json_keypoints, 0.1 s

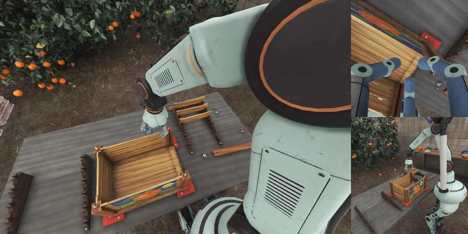R 377 161 215, 5 6 -100, 1 -100 -6, 32, tips 0 -24 147, 20 12 147, -21 12 146. Base. Head -18 52. Camera 44 185 721, 59 -20 -79, -32 -95 0
{"arm": {"points": [370.5, 153.9, 334.9, 376.7, 187.2, 216.9, 377.2, 135.5, 213.7], "thumb": [0.0, -24.1, 146.6], "index": [20.4, 11.7, 146.6], "middle": [-20.8, 12.0, 146.3]}, "base": [0.0, 0.0, 0.000], "head": [-0.322, 0.905]}

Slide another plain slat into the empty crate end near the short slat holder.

{"arm": {"points": [370.5, 154.8, 334.9, 376.6, 188.0, 216.8, 377.1, 136.3, 213.7], "thumb": [0.0, -23.7, 146.5], "index": [20.5, 11.8, 146.6], "middle": [-20.7, 11.9, 146.2]}, "base": [0.0, -0.2, 0.000], "head": [-0.321, 0.905]}
